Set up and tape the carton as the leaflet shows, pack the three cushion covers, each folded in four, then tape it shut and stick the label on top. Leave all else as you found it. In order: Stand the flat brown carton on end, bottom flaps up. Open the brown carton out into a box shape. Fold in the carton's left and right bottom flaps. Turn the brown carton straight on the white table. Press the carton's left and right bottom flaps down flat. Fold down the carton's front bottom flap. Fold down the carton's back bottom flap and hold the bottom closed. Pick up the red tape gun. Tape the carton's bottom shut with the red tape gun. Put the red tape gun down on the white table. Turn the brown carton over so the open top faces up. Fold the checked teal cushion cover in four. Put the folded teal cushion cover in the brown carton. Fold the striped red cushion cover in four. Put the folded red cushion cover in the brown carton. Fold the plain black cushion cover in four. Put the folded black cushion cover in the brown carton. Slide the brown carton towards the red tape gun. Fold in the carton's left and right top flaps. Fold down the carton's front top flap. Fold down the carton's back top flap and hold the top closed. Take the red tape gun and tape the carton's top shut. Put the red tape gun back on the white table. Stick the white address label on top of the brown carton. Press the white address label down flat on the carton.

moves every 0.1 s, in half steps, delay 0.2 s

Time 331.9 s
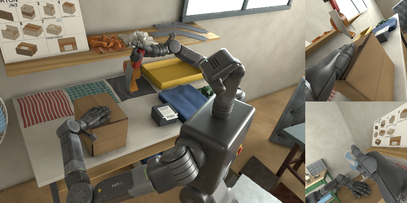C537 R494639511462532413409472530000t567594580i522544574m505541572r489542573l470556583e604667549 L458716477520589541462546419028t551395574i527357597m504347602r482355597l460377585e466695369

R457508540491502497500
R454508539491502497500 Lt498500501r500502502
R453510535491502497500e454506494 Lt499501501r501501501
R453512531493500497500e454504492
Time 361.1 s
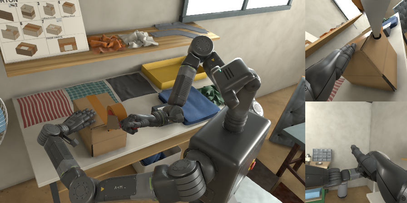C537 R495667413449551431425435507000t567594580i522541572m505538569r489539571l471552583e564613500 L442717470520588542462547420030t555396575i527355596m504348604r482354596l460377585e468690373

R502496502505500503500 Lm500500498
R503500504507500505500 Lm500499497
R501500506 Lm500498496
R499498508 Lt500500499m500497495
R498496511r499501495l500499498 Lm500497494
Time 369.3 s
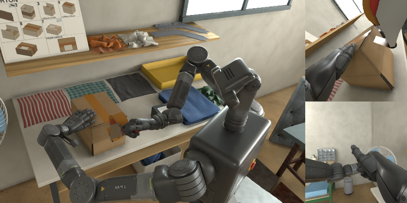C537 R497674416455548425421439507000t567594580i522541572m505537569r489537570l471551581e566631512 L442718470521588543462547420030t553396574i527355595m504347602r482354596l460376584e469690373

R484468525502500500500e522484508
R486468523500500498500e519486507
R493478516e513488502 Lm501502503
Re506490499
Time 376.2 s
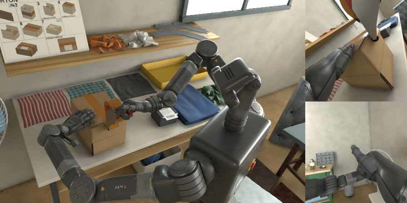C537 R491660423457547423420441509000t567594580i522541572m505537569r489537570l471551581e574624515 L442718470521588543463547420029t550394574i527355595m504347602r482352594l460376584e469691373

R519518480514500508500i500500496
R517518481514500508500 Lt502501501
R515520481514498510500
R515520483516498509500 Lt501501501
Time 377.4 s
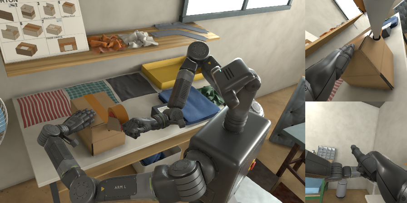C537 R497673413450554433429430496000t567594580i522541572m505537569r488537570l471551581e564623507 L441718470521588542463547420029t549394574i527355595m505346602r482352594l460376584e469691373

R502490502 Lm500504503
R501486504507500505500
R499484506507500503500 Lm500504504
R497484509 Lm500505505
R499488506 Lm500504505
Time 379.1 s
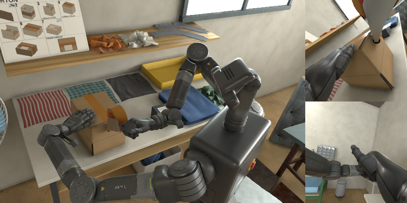C537 R496675415449555433429430496000t567594580i522541572m505537569r488537570l471551581e564625508 L441718470521588543463547420029t549394574i527355595m504347602r482352594l460376584e469691374

R516520485514498510500e486528499
R519526482516498511500e481538495 Lm500504504
R519532480518500511500e479538494
R517532481518500511500e481540495
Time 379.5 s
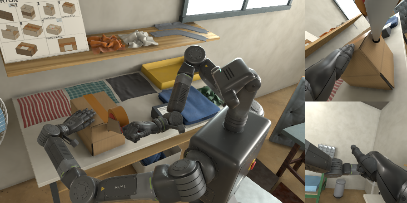C537 R498680412447556436433427492000t567594580i522541572m505537569r488537570l471551581e561632508 L441718470521588543463547420029t549395574i527355595m505347602r482352594l460376584e469690373

R517534483521498513500e483542495
R515534483523498514500e481544493 Le502502500
R514534485523500514500e482542493 Le504500501
R512538488523500514500e487546494
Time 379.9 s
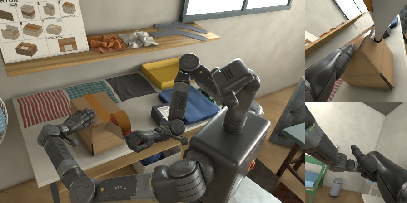C537 R501687409443558442438423484000t567594580i522541572m505537569r488537570l471551581e558640508 L441718470521588543463547420029t549394574i527355595m504347602r482352594l460376584e468691373

R511538492523500514500e491548494
R507540495521500515500e493548497
R506540497521500515500e498550498
R506538497521500513500e500546498
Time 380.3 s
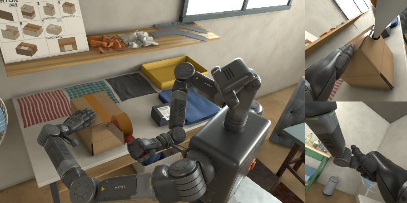C537 R502695407437560450445421474000t567594580i522541572m505537569r488537570l471551581e556651508 L441718470521588543463547420029t549394574i527355595m504347602r482352594l460376584e469691374

R506530499518500511500e502536500
R504522499514500508500e502526498 Lt501501501
R502510502e499508496
R502502502507500503500e497496496
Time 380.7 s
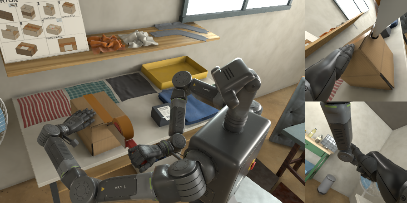C537 R502704406433560457451420465000t567594580i522541572m505537569r488537570l471551581e556664508 L441718470521588543463547420029t549394574i527355595m504347602r482352594l460376584e469691374

Re498494498 Lm501503504
R504496499e498494498
Re498492498
Re498492498 Lt502501501
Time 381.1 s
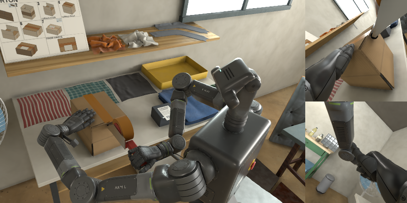C537 R502705406432560457452420465000t567594580i522541572m505537569r488537570l471551581e556665508 L441718470521588542463547420029t549394574i527355595m505346602r482352594l460376584e469691374

Re498494498 Lm500504504
R502496502e498492498
R501492504e502496502
R499490506e507498507
R499496506
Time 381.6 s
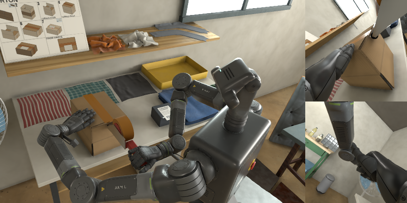C537 R502704406432560457452420465000t567594580i522541572m505537569r488537570l471551581e557665508 L441718470521588543463547420029t549394574i527355595m504347602r482352594l460376584e469691374

R499502506
R499506506e512520508
R499508506
R501510506e513526506
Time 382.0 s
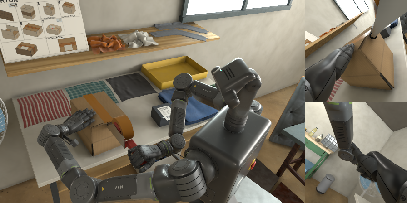C537 R502704407432560457452420465000t567594580i522541572m505537569r488537570l471551581e558666509 L441718470521588543463547420029t549394574i527355595m504346602r482352594l460376584e469691374

R501508504
R499510504e511522504
R499510504
R501510504e513522504 Lm501504504
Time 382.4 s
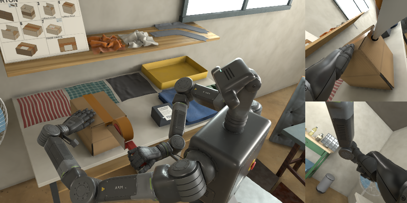C537 R502706407432560458451420465000t567594580i522541572m505537569r488537570l471551581e561672510 L441718470521588542463547420029t549394574i527355595m504346602r482352594l460376584e469691374

R501508504e513520504
Re509510503
R501500504e500498502
Re498492500 Lm502504504
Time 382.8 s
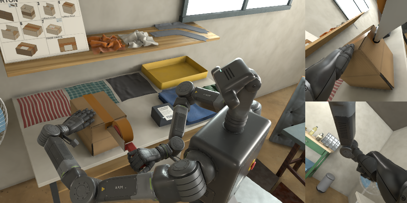C537 R502709407432560458451420465000t567594580i522541572m505537569r488537570l471551581e564679511 L441718470521588542463547420029t549394574i527355595m504347602r482352594l460376584e469691374

Re496492501 Lt502501502
Re498492502 Lm502504505
Re498492502
Re496490501 Lt501502501
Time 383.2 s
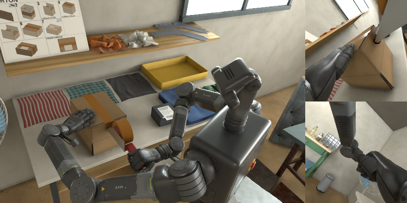C537 R502710407432560458451420465000t567594580i522541572m505537569r488537570l471551581e564680511 L441718470521588543463547420029t550394574i527355595m504347601r482352594l460376584e469691374

R496498501e494492499 Lt500501501
R492496499502498500500e493492497 Lt502502501
R492478501495498495500e496482501
R495460505488498492500e497472507
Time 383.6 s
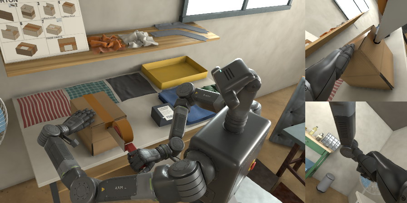C537 R501710407432560457451420465000t567594580i522541572m505537569r488537570l471551581e564680510 L441718470521588543463547420029t549394574i527355595m504347602r482352594l460376584e469691374

R497448507486500490500e498466511 Lt502501502
R497448507488500488500e498466511 Lt501501502m501504504
R497448507488498488500e499464508 Lt500501501
R499450506488498488500e502466510
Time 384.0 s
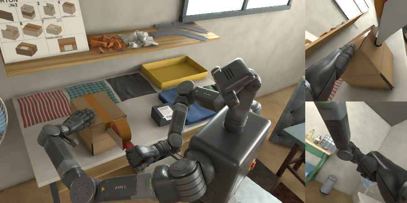C537 R500702407437560451445420474000t567594580i522541572m505537568r488537570l471551581e564675512 L441718470521588543463547420029t551395574i527355595m505347602r482352594l460376584e469691374

R497450509486498490500e504468509
R494454511486500490500e504470511
R491454516486500490500e506466511
R491456520488500490500e511466514 Lt502501501
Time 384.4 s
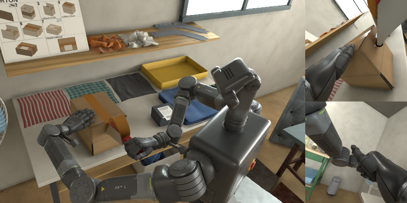C537 R499693408442559443439423482000t567594580i522541572m505537568r488537570l471551581e565672514 L441718470521588543463547420029t549395574i527355595m505347602r482352594l460376584e469691374

R488454525488500490500e511458514 Lt501501501
R488458525488500488500e508448513 Lt502501501
R488458525488500488500e508442511 Lt501501501
R486460525488500490500e510444510 Lm500504504
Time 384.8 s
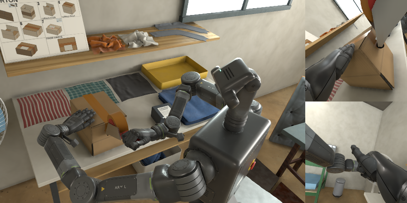C537 R497684412447556436432427492000t567594580i522541572m505537568r488537570l471551581e567666517 L441718470521588543463547420029t549395574i527355595m505347602r482352594l460376584e469691374

R485462527486500490500e512448510
R485462527486500490500e511452506
R485466529488500488500e513458506 Lt503501502m501504505
R481466532488500488500e516462507 Lt502501502
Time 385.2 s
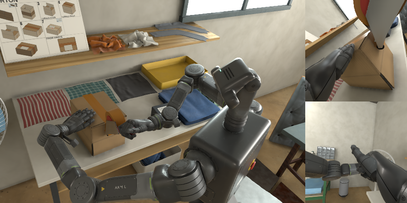C537 R493675417453551428425434503000t567594580i522541572m505537568r488537569l471551581e571655520 L441718470521588543463547420029t549395574i527355595m504347602r482352594l460376584e469691374

R482468534488500490500e518464509
R480468534488502490500e516466507
R482470534488502490500e513470504 Lt500501501m501504504
R481468530488500492500e513472506 Lt499501501
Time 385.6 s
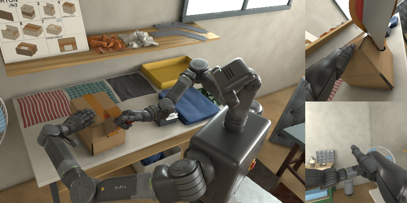C537 R490669423457546422419442510000t567594580i522541572m505537568r488537569l471551581e573650521 L441718470521588543463547420029t551395574i527355595m504347602r482352594l460376584e469691374

R483474528493500493500e511478504 Lt501501501
R488484523497500494500e506488501
R493492516e507492503 Lt502501501
R496498511502500502500e502494500
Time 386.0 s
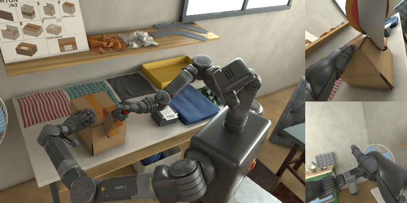C537 R486663429461540417415450516000t567594580i522541572m505537569r488537570l471551581e576645522 L442718470521588543463547420029t549394574i527355595m504347602r482352594l460376584e469691374

hold
hold
R506502497507500505500e500494500
R514502489509500506500e495484493
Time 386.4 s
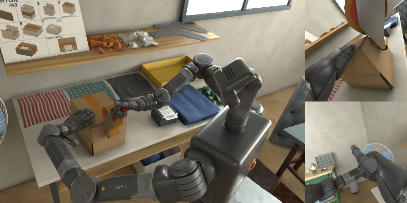C537 R485662429461539417414452517000t567594580i522541572m505537569r488537570l471551581e576644522 L442718470521588542463547420029t549394574i527355595m504347602r482352594l460376584e469691374

R519500482509498506500e494474491
R521498480509498506500e494464489
R522500478509500506500e492466487
R522504478509500504500e489468484
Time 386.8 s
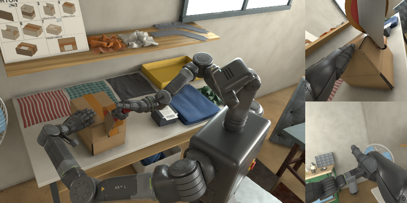C537 R487663427460541418415449516000t567594580i522541572m505537568r488537569l471551581e575641521 L441718470521588543463547420029t551395574i527355595m505347602r482352594l460376584e469691374

R520508478509500504500e489468486
R517510483509500504500e489474486
Re494482491
Re499488496
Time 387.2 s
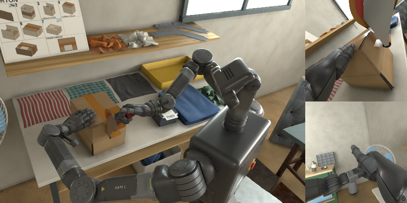C537 R491665422459542419417446514000t567594580i522541572m505537568r488537569l471551581e573636519 L441718470521588543463547420029t550395574i527355595m504347602r482352594l460376584e469691374

R502496502506500501500e499490494
R504498501e499492494
Re502492498
Re502492498
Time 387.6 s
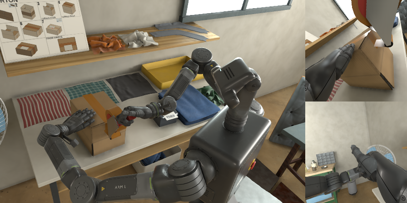C537 R491665422459543420417446514000t567594580i522541572m505537568r488537569l471551581e573636518 L441718470521588543463547420029t550395574i527355595m504347602r482352594l460376584e469691374

Re499490494
Re499488494
R502498500e497494494
R496502503e497496496
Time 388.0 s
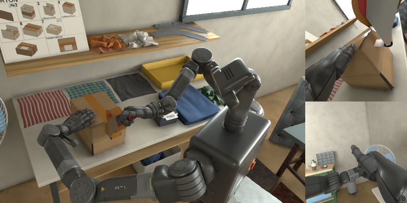C537 R492665422459543420417446513000t567594580i522541572m505537568r488537569l471551581e573636518 L441718470521588543463547420029t550395574i527355595m504347602r482352594l460376584e469691374

R491504508507500503500e498504498
R490504510e498506498 Lm501503505
R490504512e500502500
R490504512e500502500
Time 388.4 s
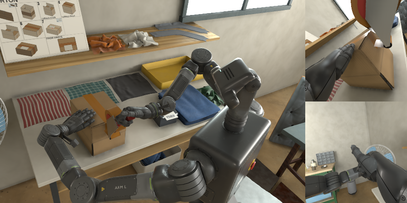C537 R490666422459544420417445513000t567594580i522541572m505537568r488537569l471551581e572637519 L441718470521588543463547420029t550395574i527355595m504347602r482352594l460376584e469691374

R490504514e503506504 Lm501504505
R494504513505500503500e503510504 Lm501505506
R496508511e500510502 Lm501506507
R497508509e500504500 Lm501507508
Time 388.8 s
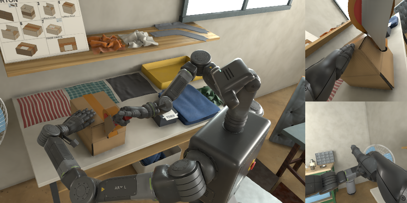C537 R487668425458544420417445513000t567594580i522541572m505537568r488537569l471551581e572640520 L441718470521588543463547420029t550395574i527355595m505346602r482352594l460376584e469691373

Re502500502 Lm501503503
Re500498498 Lt501501501m502507507
Re502502502 Lm502503503
Re500506500 Lm502504503
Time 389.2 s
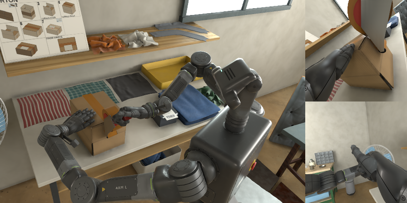C537 R487669425458544421418444512000t567594580i522541572m505537568r488537569l471551581e572640519 L442718470521588543463548420029t550395574i527355595m503347602r482352594l460376584e469691374

Re502502502 Lm503503503
Re502502502 Lm503503503
Re502502502
Re502500502
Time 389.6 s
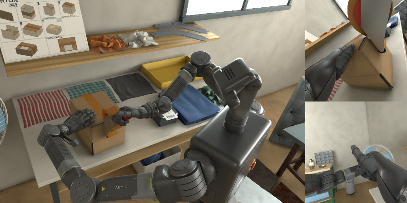C537 R487669425458544421418444513000t567594580i522541572m505537568r488537569l471551581e572640519 L442718470521588543463547420029t549395574i527355595m504347602r482352594l460376584e469691374

hold
R499502506
R502502502505498503500
R508504497507498505500e497494496
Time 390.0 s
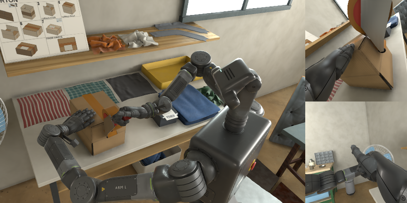C537 R487669425458544421418444513000t567594580i522541572m505537568r488537569l471551581e572640519 L442718470521588542463547420029t549395574i527355595m505347602r482352594l460376584e469691374

R509506492509500506500e493492493 Le502502500
R510506490511500506500e492488491
R510506490511498506500e492490491 Lm500503504
R511506492512498508500e493490493 Le500500502
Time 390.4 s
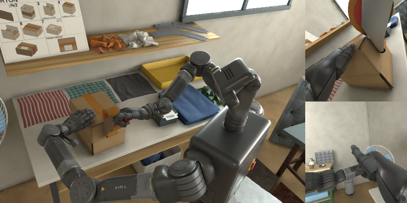C537 R488670424457546422419442511000t567594580i522541572m505537568r488537569l471551581e571640518 L441718470521588543463547420029t550395574i527355595m505347602r482352594l460376584e469691374

R509508494e495492495
R508512497509500504500e495500497 Lm500503503
R504512499e495502497 Lm500502502
R500512502e496504499 Lm500503503
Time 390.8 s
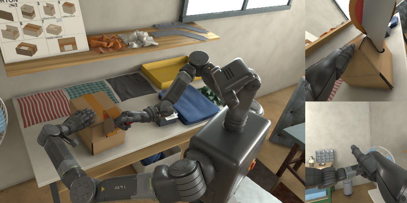C537 R489672422456547424421440508000t567594580i522541572m505537568r488537569l471551581e570640518 L441718470521588543463547420029t550395574i527355595m505346602r482352594l460376584e469691374

R501514504e498504498
R503512504e498504498
Re498500498 Le502504500
Re498498498
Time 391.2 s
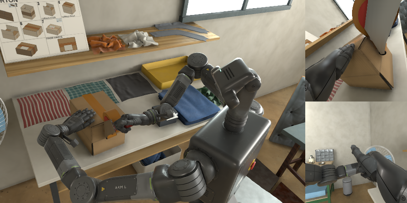C537 R489676422456548424421439508000t567594580i522541572m505537568r488537570l471551581e569642518 L441718470521588542463547420029t550395574i527355595m505347602r482352594l460376584e469691374

Re502494500
R501498504e500494498
Re500494498 Le498496498
Re500494498 Le498494498
